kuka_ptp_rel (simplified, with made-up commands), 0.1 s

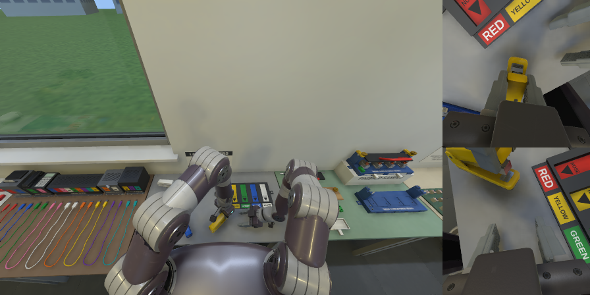R joints 21 56 45 93 -87 -46 -20, 324 -121 34, 14 72 -69, 98 -17 1, 56. L joints -38 43 26 102 1 8 -10, 334 -28 88, 1 -1 -100, -74 -68 0, 28. Torso joints 792. Base. Camera 24 -4 891, 71 -2 -70, -3 -100 0

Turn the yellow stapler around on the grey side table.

L: PTP_REL {A1 -0.91, A2 0.48, A3 -0.02, A4 -1.03, A5 -0.14, A6 0.52, A7 -8.70}
L: GRIP(0.0)
